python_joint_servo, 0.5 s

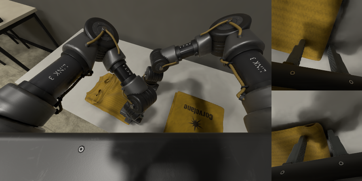R joints 89 11 -120 105 -52 -13 29, 460 -59 22, 8 15 -99, -47 -87 -17, 47. L joints 89 -18 -124 121 -70 -14 20, 284 36 22, 8 16 -98, -47 -87 -18, 50. Torso joints 755. Base. Head 0 60. Camera 117 1 634, 50 0 -87, 0 -100 0
right.servo_j([1.557, 0.187, -2.095, 1.825, -0.912, -0.223, 0.504])
right.gripper.move(0.047)
left.servo_j([1.561, -0.323, -2.167, 2.117, -1.226, -0.245, 0.342])
left.gripper.move(0.050)
torso.move(0.755)
base.move(0.000, 0.000, 0.000)
head.move(-0.001, 1.049)

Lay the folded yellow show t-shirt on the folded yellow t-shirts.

right.servo_j([1.545, 0.184, -2.100, 1.811, -0.903, -0.228, 0.491])
left.servo_j([1.525, -0.306, -2.159, 2.105, -1.257, -0.267, 0.324])
torso.move(0.753)
base.move(0.000, 0.000, -0.001)
